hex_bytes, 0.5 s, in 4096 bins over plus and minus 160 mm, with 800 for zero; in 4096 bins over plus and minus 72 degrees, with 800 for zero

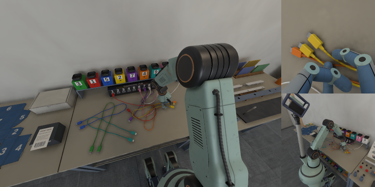R 212 623 430, 39 92 -4, -92 39 9, 26, tips 0 28 102, 15 8 146, -15 9 146. Base. Camera 644, 0 75 66, 100 0 0

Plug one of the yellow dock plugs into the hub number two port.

82971F86D81E8538D1D1D800800800800800800800800800800800800
